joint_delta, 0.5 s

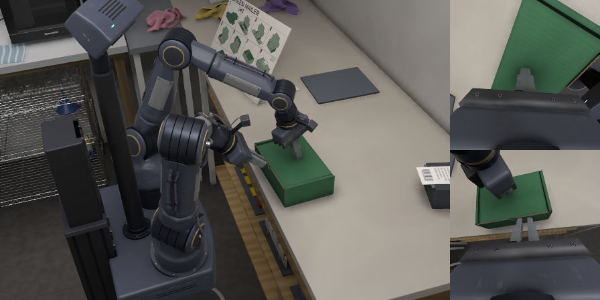R joints -44 6 15 133 -69 54 106, 345 -47 130, 71 -1 -70, -8 -99 -7, 10. L joints -52 38 -27 90 -9 55 -35, 481 -2 83, 21 0 -98, -91 -36 -20, 0. Torso joints 455. Base. Camera -80 -1201 1109, 22 77 -60, 95 -32 -7

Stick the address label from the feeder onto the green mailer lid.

R522298478497651538391530 L567498531394534651345501 B500500500
